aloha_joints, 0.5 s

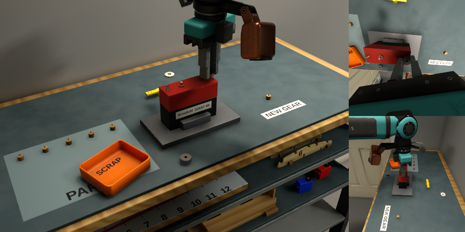R joints -32 8 87 0 85 -168, 637 360 132, 0 0 -100, 35 -94 0, 20. Camera 6 755 520, 74 -36 -56, -45 -89 -2
[-0.559, 0.138, 1.522, -0.003, 1.481, -2.937, 0.18]

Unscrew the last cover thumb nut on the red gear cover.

[-0.559, 0.136, 1.524, -0.004, 1.474, -2.446, 0.32]
